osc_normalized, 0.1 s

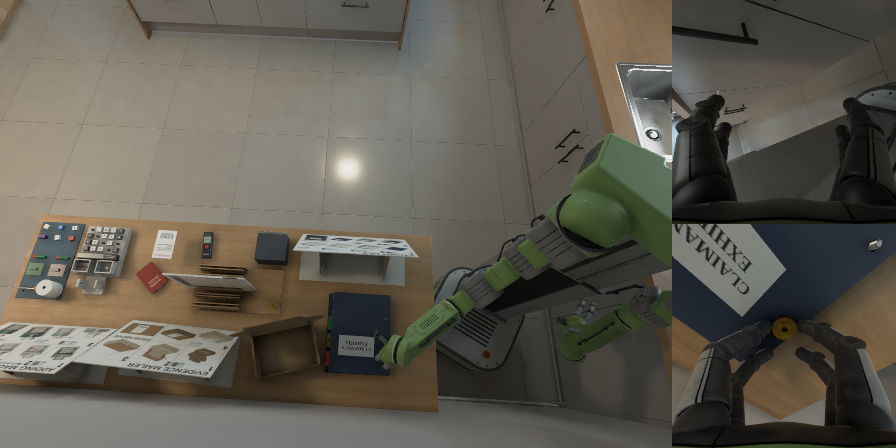R 460 -352 822, 0 0 -100, -97 22 0, 27, tips 19 -21 147, 18 22 147, -18 22 147, -18 -21 147. L -101 225 698, -81 13 -57, 58 -2 -82, 126, tips 19 74 147, 18 -74 146, -18 -74 147, -18 74 147. Base. Camera 596 -492 2199, -31 -20 -93, -54 84 0

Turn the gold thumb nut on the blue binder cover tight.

[-0.003, 0.000, -0.001, 0.000, 0.000, 0.040, 0.85, 0.000, 0.000, 0.000, 0.000, 0.000, 0.000, 0.000, 0.000, 0.000, 0.000, 0.000, 0.000, 0.000, 0.000, 0.000, 0.000, 0.000, 0.000, -1.00, 0.000, 0.000, 0.000, 0.000, 0.000, 0.000, 0.000, 0.000, 0.000, 0.000, 0.000, 0.000, 0.000, 0.000, 0.000]
